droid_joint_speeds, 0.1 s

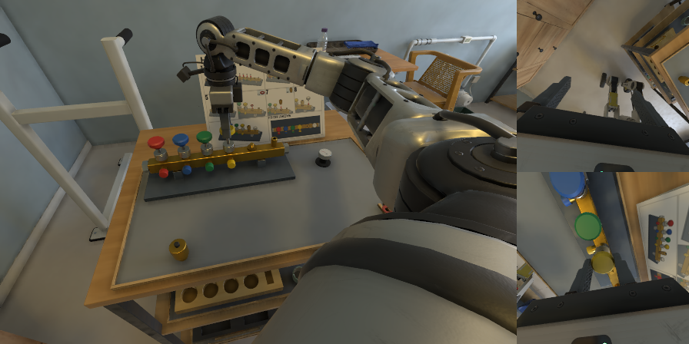R joints 77 56 -67 82 -99 102 156, 496 -364 959, 0 0 -100, 74 -67 0, 38. L joints -25 125 38 115 122 -83 43, 364 275 1073, 0 0 -100, 0 -100 0, 110. Torso joints 392. Base. Head -47 43. Camera 97 -60 1269, 50 -53 -69, -73 -69 0

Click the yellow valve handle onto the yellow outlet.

[-0.07, 0.00, -0.02, -0.01, -0.02, -0.08, -0.01, 0.72, 0.00, 0.00, 0.00, 0.00, 0.00, 0.00, 0.00, 0.00, 0.000, 0.000, 0.000, 0.00, 0.00, 0.00]
